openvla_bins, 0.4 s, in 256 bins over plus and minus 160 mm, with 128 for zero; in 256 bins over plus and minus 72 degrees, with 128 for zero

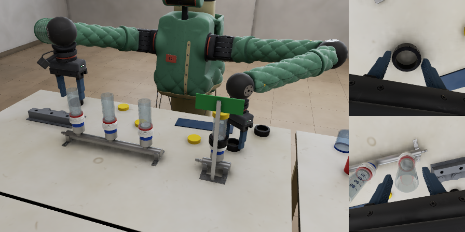R -342 -73 1014, -1 88 48, -94 -16 29, 62. L 210 88 1070, -1 88 47, -59 -39 71, 63. Base. Camera 612, 1 -88 -48

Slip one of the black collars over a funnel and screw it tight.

128 127 127 128 128 128 145 128 125 127 128 128 128 103 128 128 128
